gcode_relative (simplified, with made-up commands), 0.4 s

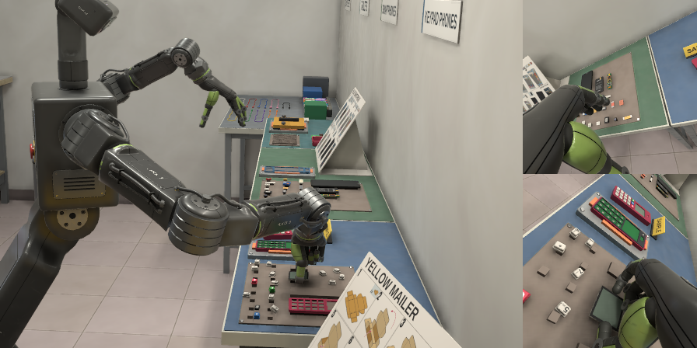R 477 -249 892, -1 0 -100, 37 93 0, 25, tips 17 19 107, 17 74 108, 7 44 67, -9 40 59, -21 40 54. L 448 305 1144, 0 0 -100, -100 0 0, 96, tips 15 12 123, 21 -106 124, 4 -106 125, -13 -107 122, -28 -104 102. Base. Camera -83 -1639 1505, 31 92 -24, 95 -31 3

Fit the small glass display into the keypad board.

T1 G91 G1 X4.9 Y14.0 Z27.9 A0.0 B0.0 C0.0 S10.5
T1 M100 (thumb) -0.1 1.1 -0.4
T1 M100 (middle) 0.0 0.0 -2.4
T1 M100 (ring) -0.9 0.9 -1.2
T1 M100 (little) -0.4 0.9 -1.7
T2 G91 G1 X-0.3 Y0.0 Z0.1
